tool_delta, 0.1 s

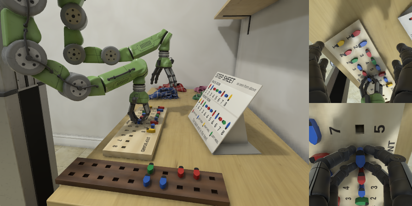R -70 339 898, 0 100 0, -99 0 17, 12, tips 19 -15 146, 18 14 146, -18 13 146, -18 -14 146. L 54 191 1116, 0 100 0, 74 0 -68, 126, tips 18 74 147, 18 -74 147, -18 -74 147, -18 74 147. Base. Camera 379, 0 27 96, 100 -1 0

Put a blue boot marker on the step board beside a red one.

R501500489500500500504t500498500i500502500m500502500r500498500 L500500500500500500500 B500500500
